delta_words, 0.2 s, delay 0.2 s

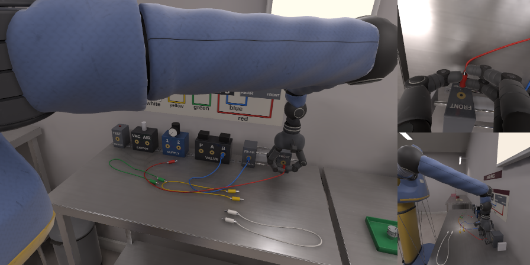R 349 590 899, 0 100 2, -99 0 17, 5, tips 0 -14 157, 15 13 160, -15 14 160. Base. Camera 636, 1 43 90, 100 -1 0

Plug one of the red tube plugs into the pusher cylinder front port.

R right 2 down 1 away 13 tipnear 1 ccw 1 close 5t500512493i500489494m500488494 B500500500
